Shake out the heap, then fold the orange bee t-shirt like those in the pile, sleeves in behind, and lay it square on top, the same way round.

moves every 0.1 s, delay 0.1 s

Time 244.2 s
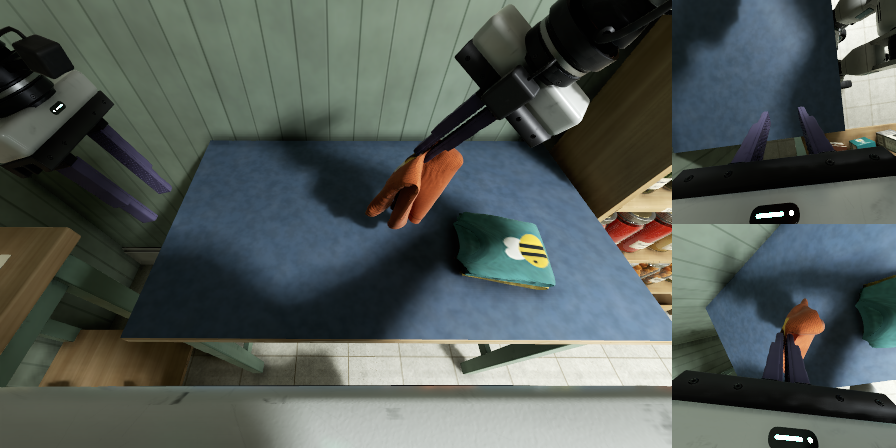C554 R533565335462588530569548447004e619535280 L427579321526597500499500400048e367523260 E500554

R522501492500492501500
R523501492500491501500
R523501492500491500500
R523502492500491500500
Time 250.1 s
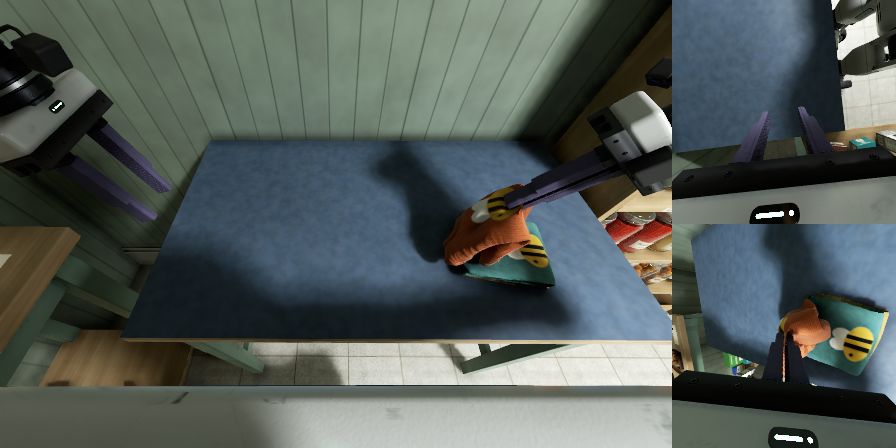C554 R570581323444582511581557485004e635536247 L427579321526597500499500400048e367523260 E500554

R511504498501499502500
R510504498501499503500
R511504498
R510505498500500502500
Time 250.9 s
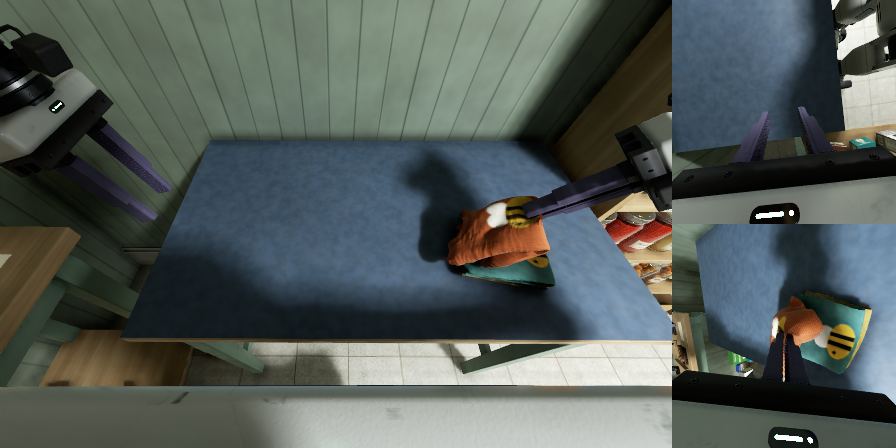C554 R578585321439578511577562486004e636534241 L427579321526597500499500400048e367523260 E500554

R509509498501500503500
R509510498500500503500
R509510498500500502500
R508510498501500502500
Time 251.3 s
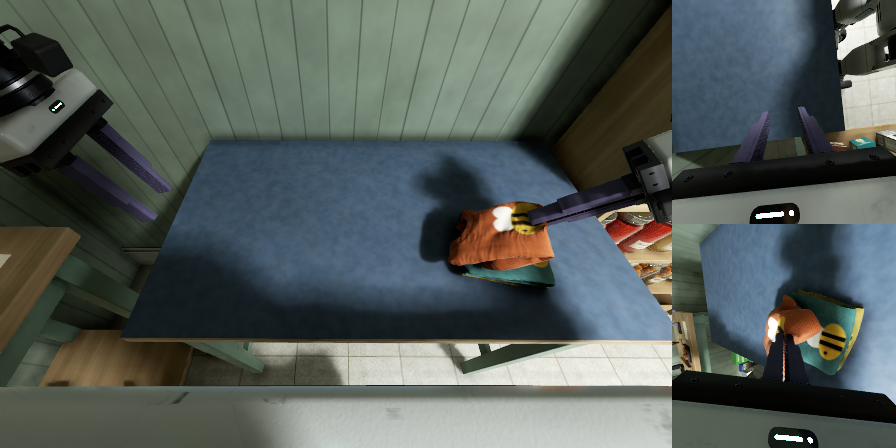C554 R583589320435575512574566486004e636534238 L427579321526597500499500400048e367523260 E500554

R508510499501500503500
R507508499
R506507499500500502500
R504505499
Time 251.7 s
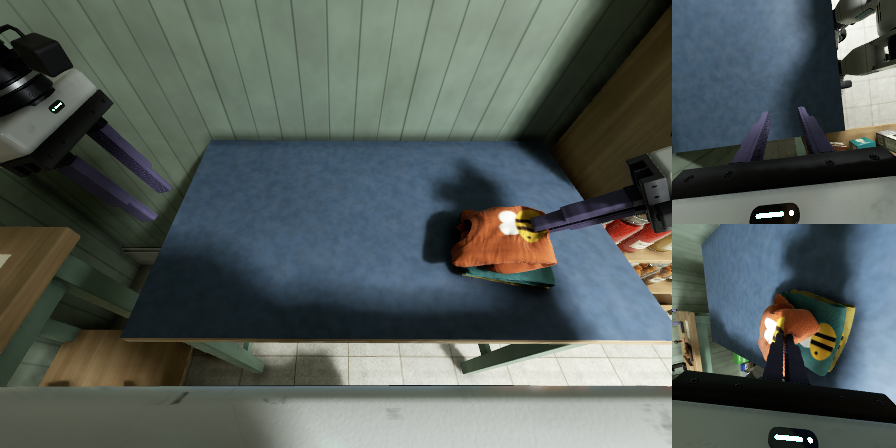C554 R586593320433573512572568487004e636533237 L427579321526597500499500400048e367523260 E500554

R502503500
R501501500
hold
hold
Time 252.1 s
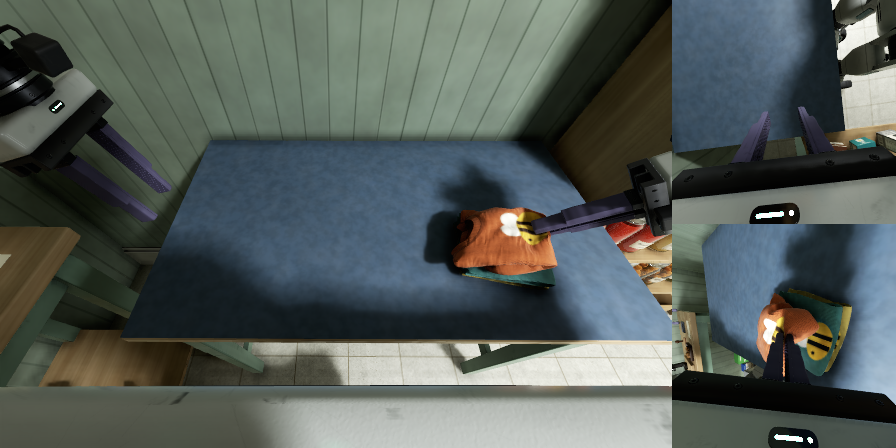C554 R587594320432572512571569487004e637533237 L427579321526597500499500400048e367523260 E500554

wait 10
R500501500
R501502500500499501500
R503503499
R504504499501499501500
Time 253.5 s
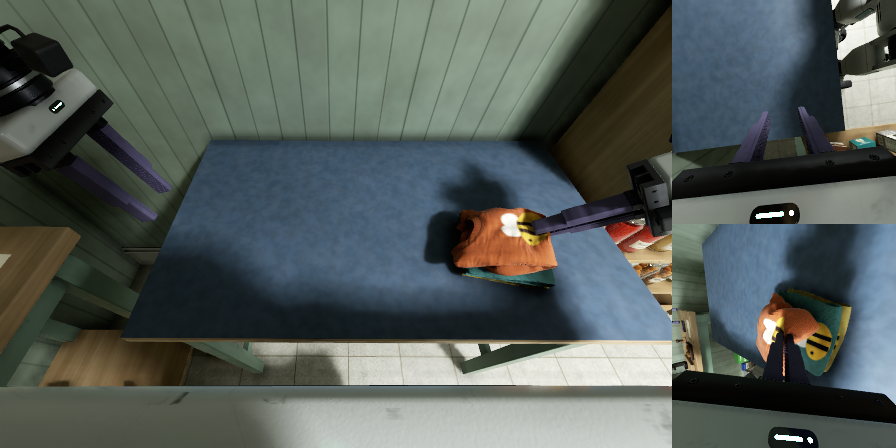C554 R587595320432572512571569488004e637534237 L427579321526597500499500400048e367523260 E500554

R505505499501499502500
R506506499500498502500
R505507499500498501500
R505507499500498501500
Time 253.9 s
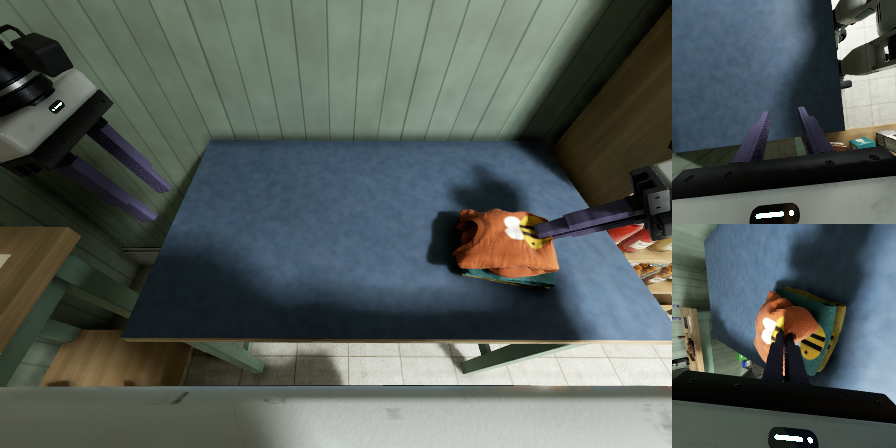C554 R589597319430570511570571489004e636534238 L427579321526597500499500400048e367523260 E500554

R505506499500498501500
R505506499501498501500
R504507499501498501500
R503507499
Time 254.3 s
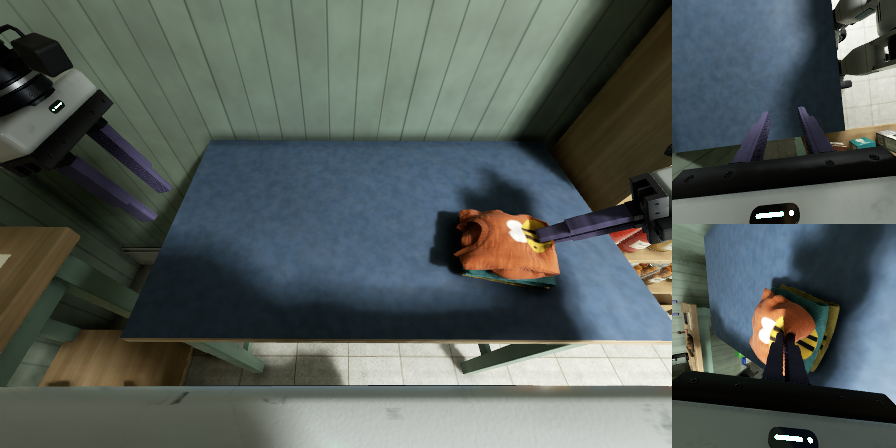C554 R592600319428569509569572492004e636536239 L427579321526597500499500400048e367523260 E500554

R502506500500499501500
R503506500500499501500
R503506499500498501500
R502506500
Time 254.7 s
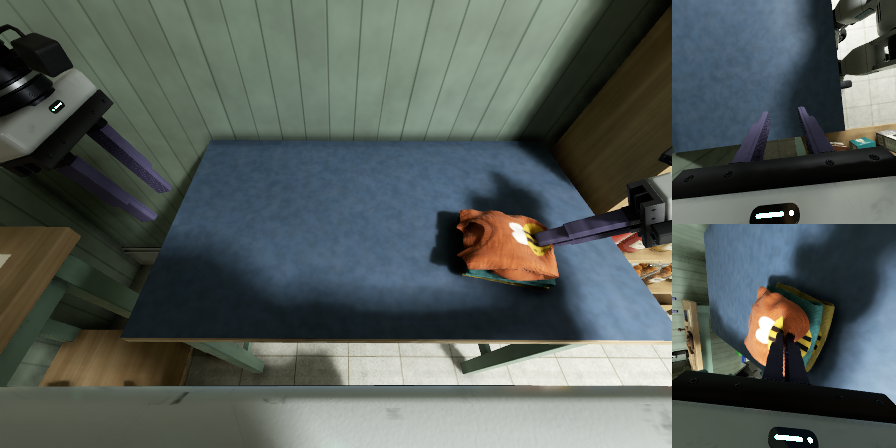C554 R593603318427568508568573493004e636537240 L427579321526597500499500400048e367523260 E500554

R501505500
R501503500
hold
R501501500500499500500
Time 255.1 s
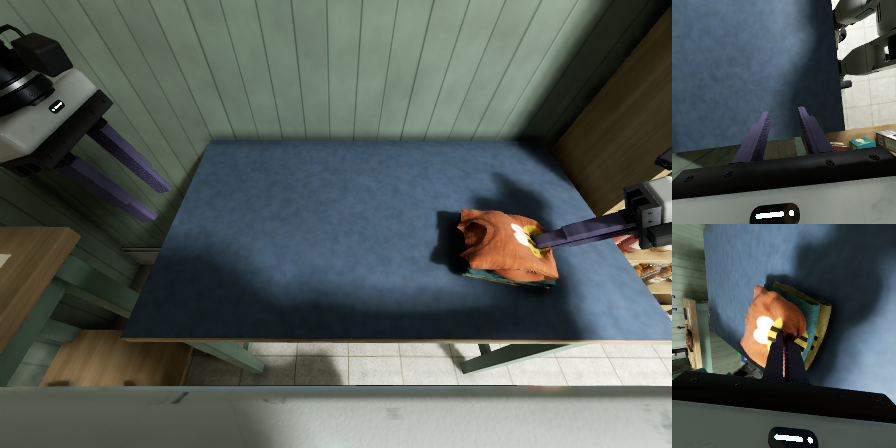C554 R593604318427568507568573494004e636538241 L427579321526597500499500400048e367523260 E500554

hold
R500500500500500500500
hold
hold
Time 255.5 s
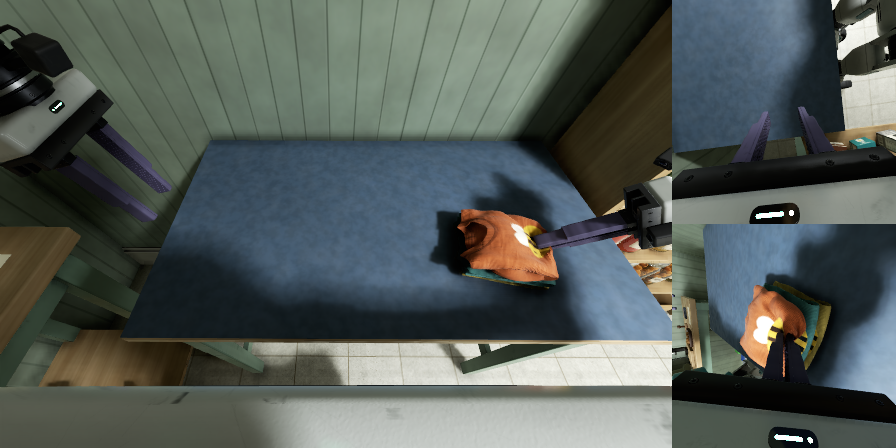C554 R593604318427568507568573494004e636538242 L427579321526597500499500400048e367523260 E500554

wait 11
R501501500
R501501501500501500500
R501501501
R502501500500501499510
R502501500500501499505
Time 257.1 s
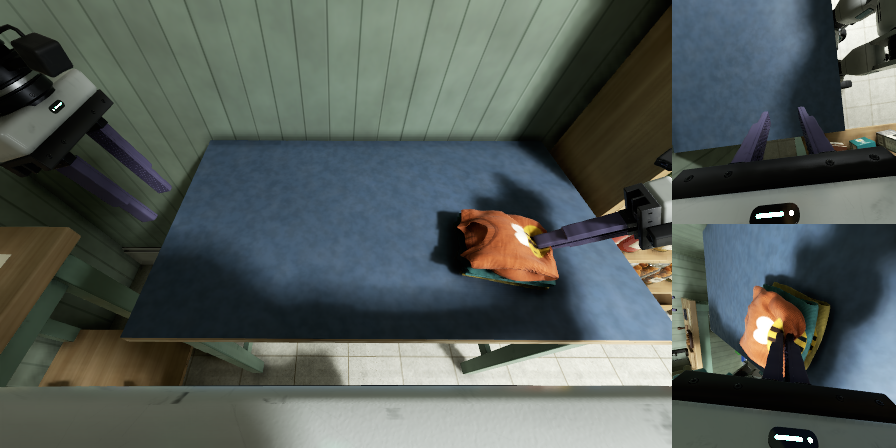C554 R594604318427568507567573493004e636538242 L427579321526597500499500400048e367523260 E500554

hold
R501502500
hold
hold
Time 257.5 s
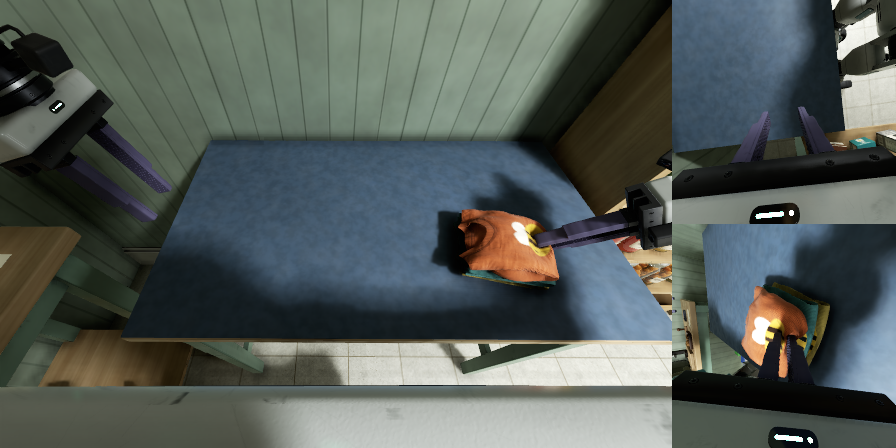C554 R594604318427568508568573493008e636538241 L427579321526597500499500400048e367523260 E500554

R500501500500500500510
hold
R500500500
hold
hold
